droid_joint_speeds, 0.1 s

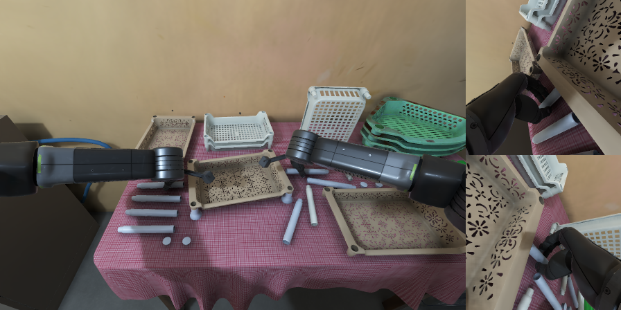R joints 95 33 -98 84 43 -74 54, 651 -228 19, 0 -39 -92, 100 1 0, 14, tips 14 30 124, 24 58 125, 6 61 125, -10 42 56, -22 41 51. L joints 106 33 -115 98 48 -75 71, 595 208 19, 0 39 -92, -100 -2 0, 14, tips 15 -32 125, 24 -62 126, 7 -61 125, -10 -43 56, -21 -42 51. Torso joints 176. Base. Head 0 31. Camera 172 0 513, 75 0 -66, 0 -100 0

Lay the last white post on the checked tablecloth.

[0.00, 0.00, 0.00, 0.00, 0.00, 0.00, 0.00, 0.84, 0.000, 0.000, 0.000, 0.000, 0.000, 0.000, 0.000, 0.000, 0.000, 0.000, 0.000, 0.000, 0.000, 0.000, 0.000, 0.00, 0.00, 0.00, 0.00, 0.00, 0.00, 0.00, 0.84, 0.001, 0.014, 0.001, 0.000, 0.000, 0.000, 0.002, -0.012, 0.001, 0.000, 0.000, 0.000, 0.000, 0.000, 0.000, 0.000, 0.000, 0.000, 0.00, 0.00, 0.00]
